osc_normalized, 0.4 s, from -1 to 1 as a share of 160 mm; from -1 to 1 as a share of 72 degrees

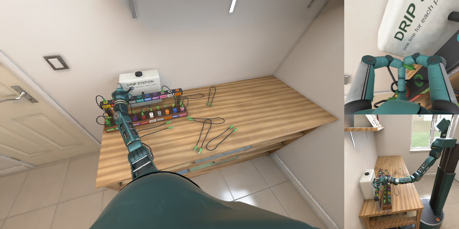R 794 160 205, 95 2 -32, -32 1 -95, 7, tips 0 -8 133, 12 7 139, -12 7 139. Base. Camera 104 -19 709, 62 -15 -77, -24 -97 0

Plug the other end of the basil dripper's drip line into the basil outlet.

[-0.081, 0.050, -0.011, 0.000, 0.000, 0.000, 1.00, 0.000, 0.000, 0.000, 0.000, 0.000, 0.000, 0.000, 0.000, 0.000, 0.000, 0.000, 0.000]
